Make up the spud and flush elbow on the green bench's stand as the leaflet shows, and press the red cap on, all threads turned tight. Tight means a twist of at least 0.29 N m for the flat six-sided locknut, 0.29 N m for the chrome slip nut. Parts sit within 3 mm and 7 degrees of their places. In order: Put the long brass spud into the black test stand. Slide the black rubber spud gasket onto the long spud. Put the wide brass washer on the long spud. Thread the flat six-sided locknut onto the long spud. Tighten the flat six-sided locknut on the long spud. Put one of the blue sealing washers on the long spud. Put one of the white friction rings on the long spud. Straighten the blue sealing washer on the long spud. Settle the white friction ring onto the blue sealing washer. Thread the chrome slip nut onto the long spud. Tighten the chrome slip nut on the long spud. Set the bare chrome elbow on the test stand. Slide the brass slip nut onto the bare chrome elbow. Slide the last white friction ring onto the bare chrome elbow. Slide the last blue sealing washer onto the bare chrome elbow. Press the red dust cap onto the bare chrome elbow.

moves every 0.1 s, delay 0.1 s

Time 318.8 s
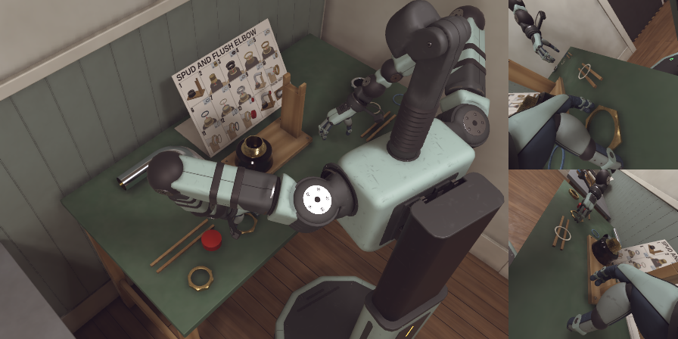C552 R563782512500600500402500482067t513499604i520579606m505579605r492534555e633682512 L490804441500600500430500429081t513509603i520412604m506411605r492466555e455693401

Lt500491501i500508501m500504500
L501501499t500491501m500505500
Lt500493500i500506500
Lt500499500i500505500m500506500
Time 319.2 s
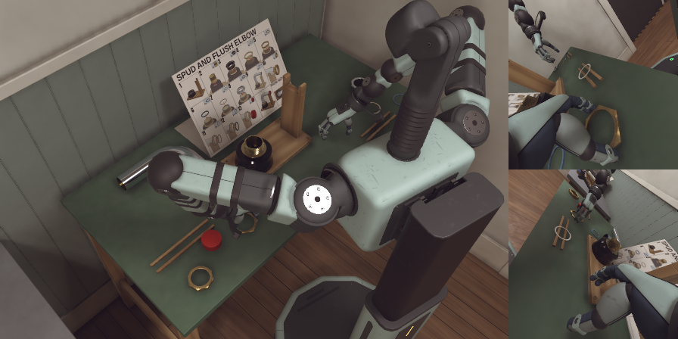C552 R563782512500600500402500482067t513499604i520579606m505579605r492534555e633682512 L490804441500600500430500429073t513501604i520419605m506412605r492466555e455693401

Li499500500m500506500
hold
Lm500507500
Lm500507501
Li500501500m500507501
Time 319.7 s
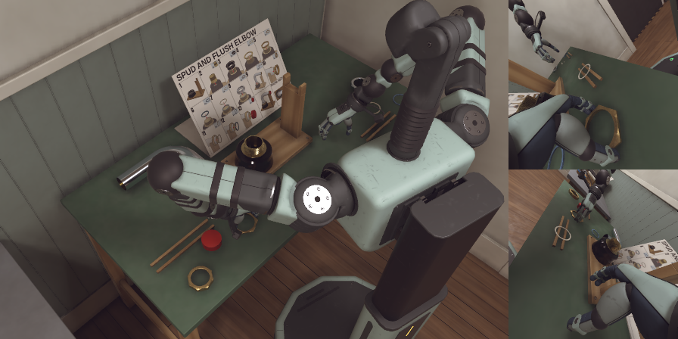C552 R563782512500600500402500482067t513499604i520579606m505579605r492534555e633682512 L490804441500600500430500429071t513502604i519419605m506418605r492466555e455693401

Lm500506501
Lt500495501i500502501m500502501
Lt500490501i500504501m500504501r500500499
Lt500486501i500506501m500506500r500500497
Lt500486500i500507500m499507500
L500501499m499508500
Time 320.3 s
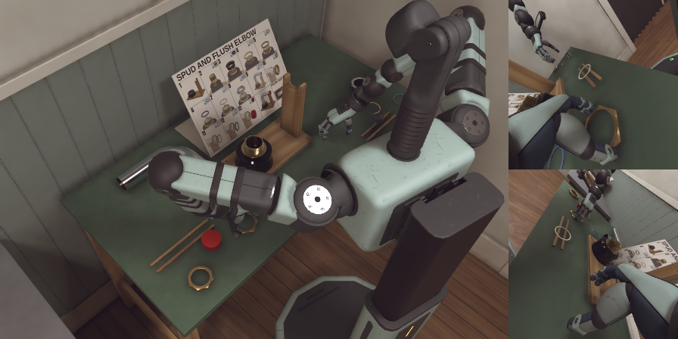C552 R563782512500600500402500482067t513499604i520579606m505579605r492534555e633682512 L490804441500600500430500429068t513500605i520420606m506419605r492466553e455693401

Lt500488500r500500498
Li500507501r500500498
Lr500500498
L499500499
L499494499t501488501r500500498
L500485500
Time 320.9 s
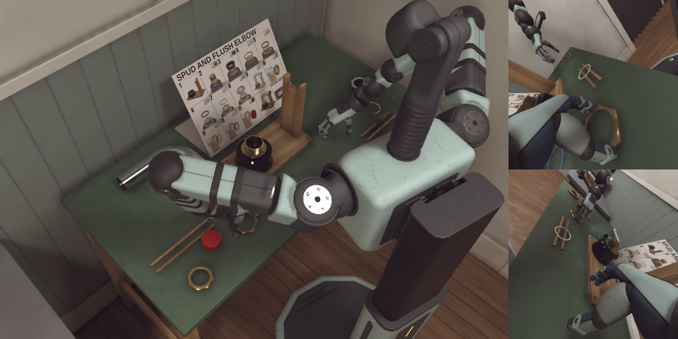C552 R563782512500600500402500482067t513499604i520579606m505579605r492534555e633682512 L490804441500600500430500429068t512500604i520420605m505419605r492466550e455693401

L502476508500499500500
L504469518500497500500t500487501m500506500r500499499
L506465528500496500500
L506463536500496500500
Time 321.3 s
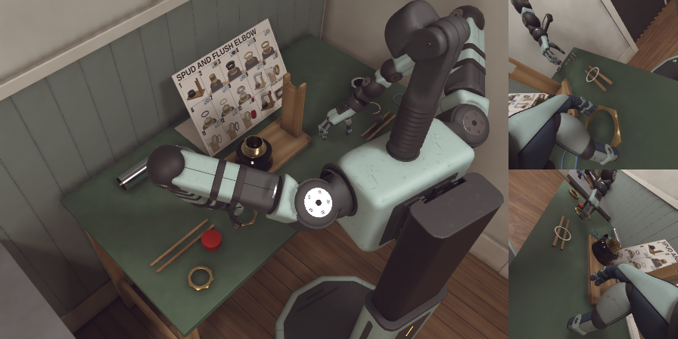C552 R562782512500600500402500482067t513499604i520579606m505579605r492534555e633682512 L490795445500600500431500427068t513500605i520421605m505420605r492466549e456685400

L507464540500495500500
L507464542500495500500r500499499
L507466543500495500500
L507470544501494500500
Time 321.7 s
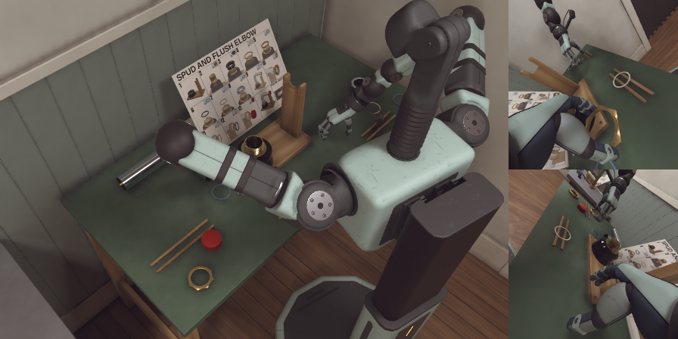C552 R562782512500600500402500482067t513499604i520579606m505579605r492534555e633682512 L493778465500600500437500422068t513500605i520421605m505420605r492465548e464672409

L507477548501494500500
L508486550500494500500
L508498550500494500500
L507508546501494500500
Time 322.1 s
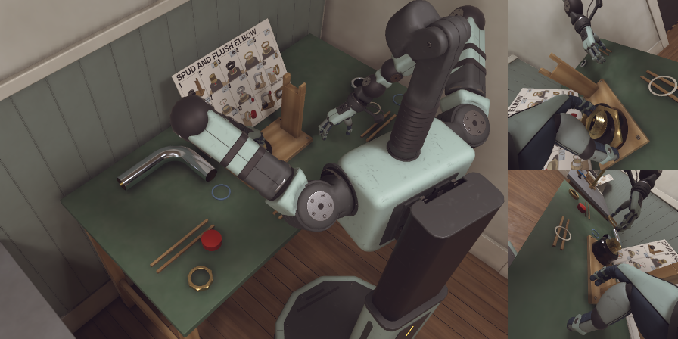C552 R563782512500600500402500482067t513499604i520579606m505579605r492534555e633682512 L496770483500600500444500417068t513500605i520421605m505420605r492465547e469669418

L505509534501495500500
L504506522501497500500e505513517
L502503510
L500500502
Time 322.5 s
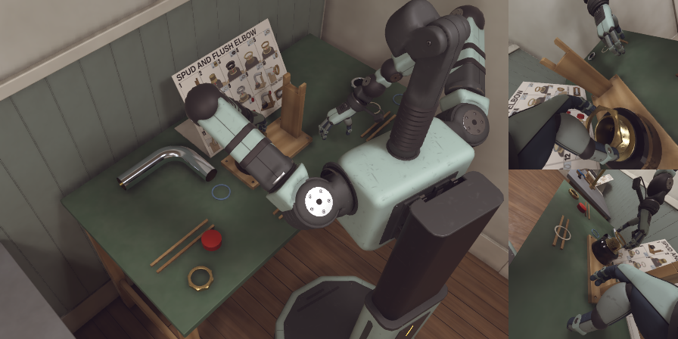C552 R563783512500600500402500482067t513499604i520579606m505579605r492534555e633682512 L498774500500600500450500413068t513500605i520421605m505420605r492465547e474675431

hold
hold
L500500499
hold
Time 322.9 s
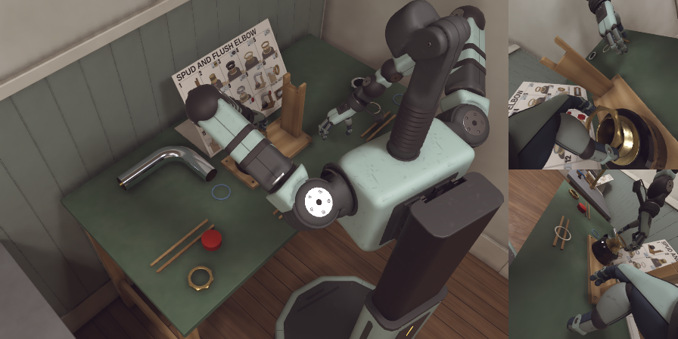C552 R563782512500600500402500482067t513499604i520579606m505579605r492534555e633682512 L498773500500600500450500413068t513500605i520421605m505420605r492465547e474675431

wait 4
L499499498
hold
L500499498
hold
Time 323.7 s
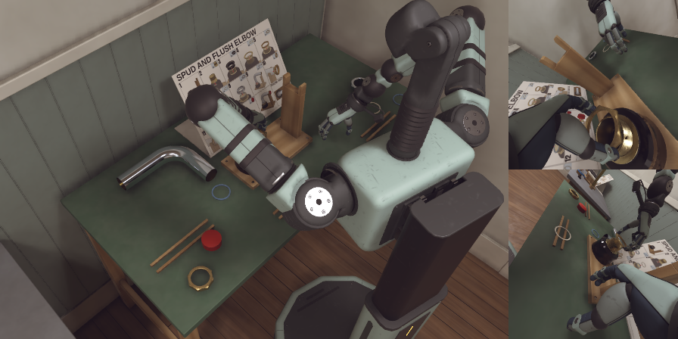C552 R563782512500600500402500482067t513499604i520579606m505579605r492534555e633682512 L498774500500600500450500413068t513500605i520421605m505420605r492465547e474675431

hold
L500503496502500506500
L500507493504500511500
L501508495503500509500
